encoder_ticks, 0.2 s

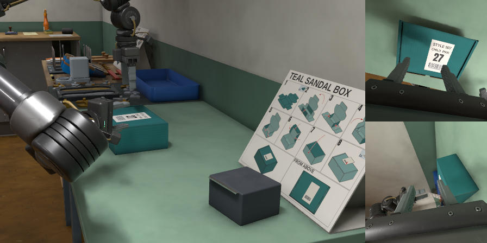R joints 53 51 -112 135 59 -28 -58, 482 -143 147, 82 56 -5, -7 1 -100, 50. L joints 115 9 -116 86 -69 24 -14, 573 100 187, 3 0 -100, -1 -100 0, 70. Torso joints 695. Base. Camera 151 -1279 463, 39 88 -27, 91 -40 1
2649,2624,771,3588,2718,1733,1393,50,3352,2145,724,3025,1265,2320,1890,70,695,0,0,2048

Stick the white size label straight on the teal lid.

done
